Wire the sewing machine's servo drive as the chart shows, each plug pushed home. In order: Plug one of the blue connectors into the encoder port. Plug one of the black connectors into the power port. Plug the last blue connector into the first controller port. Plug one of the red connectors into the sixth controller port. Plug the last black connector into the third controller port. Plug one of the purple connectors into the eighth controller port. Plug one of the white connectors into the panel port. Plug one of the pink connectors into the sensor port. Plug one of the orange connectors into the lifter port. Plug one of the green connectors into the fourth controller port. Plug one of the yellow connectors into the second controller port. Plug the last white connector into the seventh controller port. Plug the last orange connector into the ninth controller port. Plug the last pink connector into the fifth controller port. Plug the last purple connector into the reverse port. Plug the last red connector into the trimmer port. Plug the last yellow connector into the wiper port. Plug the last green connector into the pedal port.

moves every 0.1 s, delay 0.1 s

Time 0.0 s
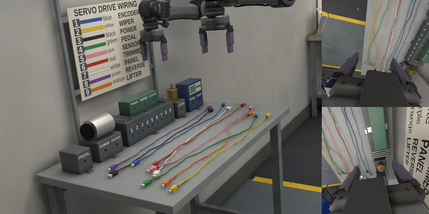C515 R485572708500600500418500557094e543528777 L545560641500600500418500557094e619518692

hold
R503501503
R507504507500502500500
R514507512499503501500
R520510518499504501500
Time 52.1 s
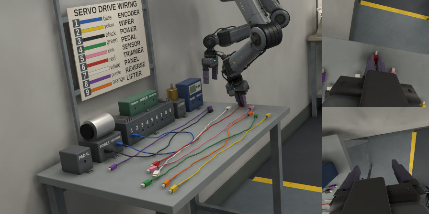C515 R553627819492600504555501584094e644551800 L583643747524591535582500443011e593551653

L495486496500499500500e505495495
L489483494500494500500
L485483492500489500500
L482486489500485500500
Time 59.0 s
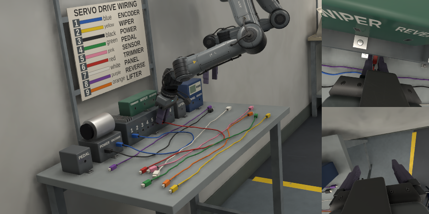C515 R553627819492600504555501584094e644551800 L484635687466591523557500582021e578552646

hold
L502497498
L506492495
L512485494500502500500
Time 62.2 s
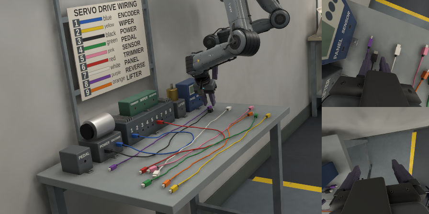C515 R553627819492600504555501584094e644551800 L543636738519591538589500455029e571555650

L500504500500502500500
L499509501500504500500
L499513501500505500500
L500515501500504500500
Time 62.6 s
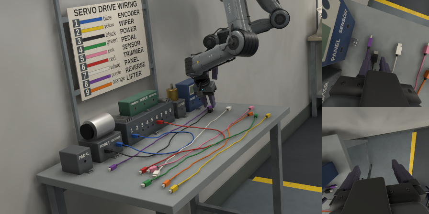C515 R553627819492600504555501584094e644551800 L543638738520591537587500451029e570556651

L500512500500502500500
L500508500
hold
L500501500
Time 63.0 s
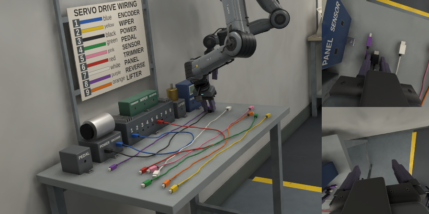C515 R553627819492600504555501584094e644551800 L543643738521591536586500449029e568557652

L500500500500500500471
hold
hold
hold
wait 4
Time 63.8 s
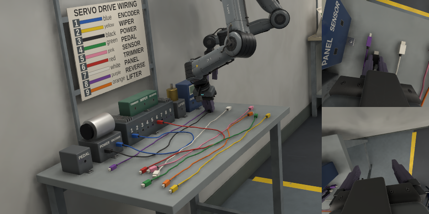C515 R553627819492600504555501584094e644551800 L543643738521591536586500449017e568557652

hold
hold
L500493498
L500485495
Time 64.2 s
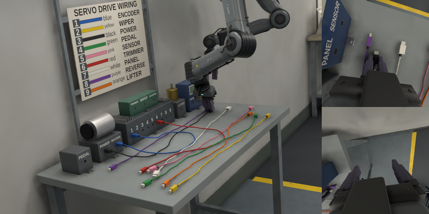C515 R553627819492600504555501584094e644551800 L543643738522591536586500449017e568557652

L500475492500496500500e508494489
L499468488500491499500
L491469478500488499500
L481474469500485500500
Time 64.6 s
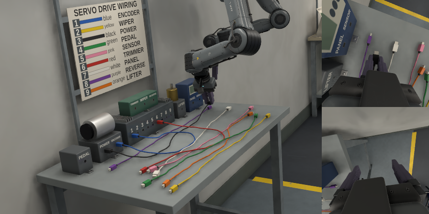C515 R553627819492600504555501584094e644551800 L542631733518591538590500457017e572554647

L475483465500483500500
L474493464500482500500
L473498466500482500500e511482482
L473500468500483500500
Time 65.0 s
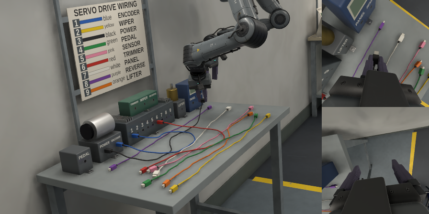C515 R553627819492600504555501584094e644551800 L532625717508591541598500482017e575545635

L474502469500483500500
L474502469500482501500
L475502469500482501500
L475501470500482500500
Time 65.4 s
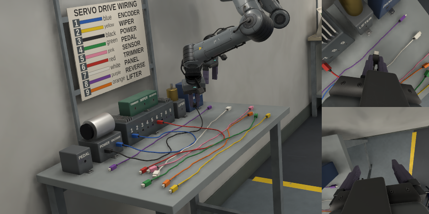C515 R553627819492600504555501584094e644551800 L521625703496591542600500509017e580539630

L475501470500483500500
L475502469500483500500
L476502469500482500500e508499501
L476501469499482500500
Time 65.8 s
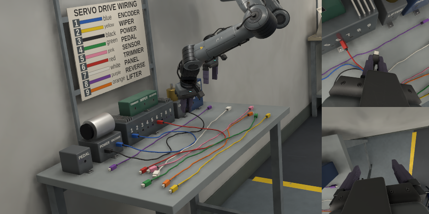C515 R553627819491600504555501584094e644551800 L511626688485590540593499536017e583535628

L475501468499483500500
L473502467500483501500
L471503467500482501500
L469504468500483500500
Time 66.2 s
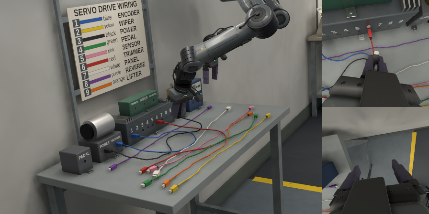C515 R553627819491600504555501584094e644551800 L500627673475591534580500560017e584535628

L463507473500483500500
L458510479499484500500
L463512491499487500500
L470512500499491500500
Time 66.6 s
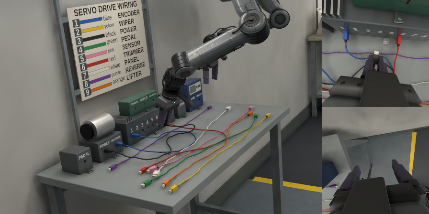C515 R553627819491600504555501584094e644551800 L484630661467591527563500578017e578540630

L479510504500495500500
L486506505500497500500
L493504504
L496503503
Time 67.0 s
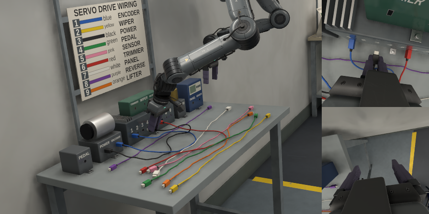C515 R553627819491600504555501584094e644551800 L476634662466591524557500582017e570545635

hold
hold
hold
hold
L497500500
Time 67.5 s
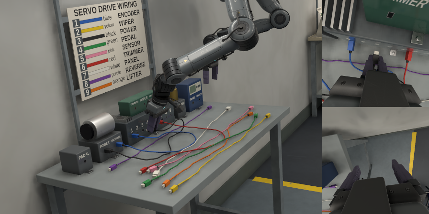C515 R553627819492600504555501584094e644551800 L475635663466591524557500582017e569546635

L494500501499500500500
L493500502
L494500503
L494500504
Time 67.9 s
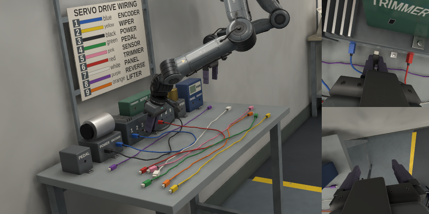C515 R553627819491600504555501584094e644551800 L472635663466591523557500582017e567546636

L494500505
L494499505
L494498505
L494498504
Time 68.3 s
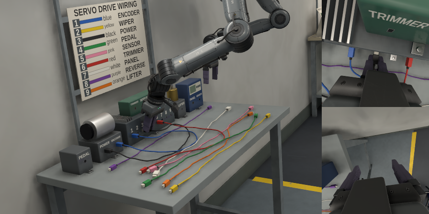C515 R553627818492600504555501584094e644551800 L470635665466591523557500582017e565547637

L494498504
hold
hold
L493499505502500502500
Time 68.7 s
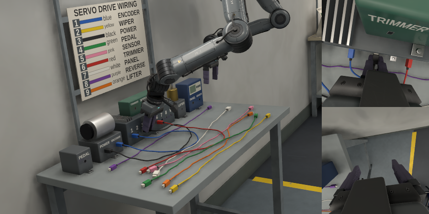C515 R554627818492600504555501584094e644551800 L470635665467592523557500582017e564547637

L491500507503500504500
L490500508503500504500
L488499509
L490499508502500502500
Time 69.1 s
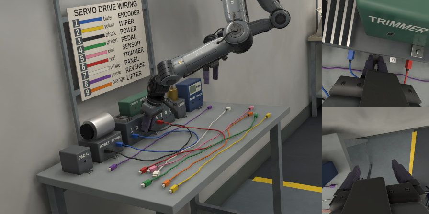C515 R554627818492600504555501584094e644551800 L469635666465590524557500582017e564548638

L492499506
L497499502500500501500
L502499499499500499500
L502500498499500499500
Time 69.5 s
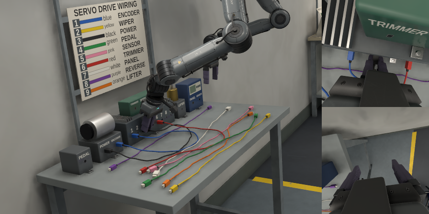C515 R553627819492600504555501584094e644551800 L469635666465591524557500582017e563548637

L502500498
hold
hold
L502500498500500500510
L502500498500500500506
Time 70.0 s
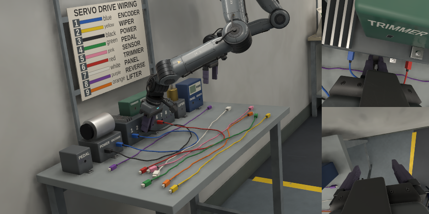C515 R553627819491600504555501584094e644551800 L469635666465591524557500582017e563547637

hold
hold
hold
hold
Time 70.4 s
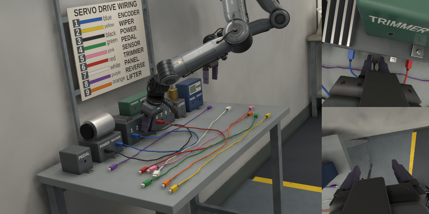C515 R553627819492600504555501584094e644551800 L469635665465591524557500582023e564547637

L502496499
L505490497
L510483494500502500500
L515474493500504500500
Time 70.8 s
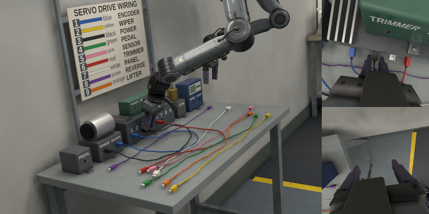C515 R553627819492600504555501584094e644551800 L471632664466591524557500582023e565546636

L523473502500508500500
L532479518500512499500
L537488532500515499500e518495496
L536495538500517500500
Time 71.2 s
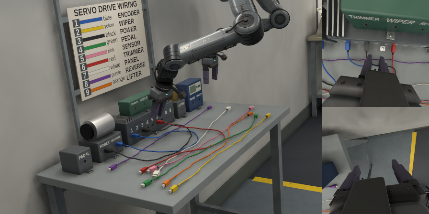C515 R553627819492600504555501584094e644551800 L483621669470591528568500573023e573540630

L534499538500518500500
L532500536500518500500
L531500536501518500500
L530500535501518500500
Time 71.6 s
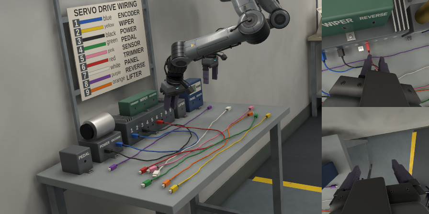C515 R553627819492600504555501584094e644551800 L497621687478591535586501552023e577540630

L529500533500518500500
L528500532500518500500
L528500532501518499500
L529500532501517499500
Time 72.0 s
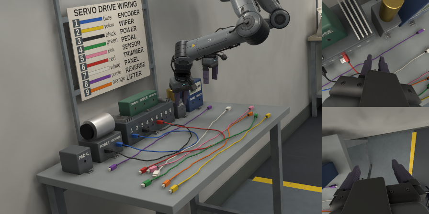C515 R553627819492600504555501584094e644551800 L509621702489591540597500526023e576541631

L528500532500518500500
L529500532500518500500e494512512
L529500532500518500500e495513515
L530500533500518500500
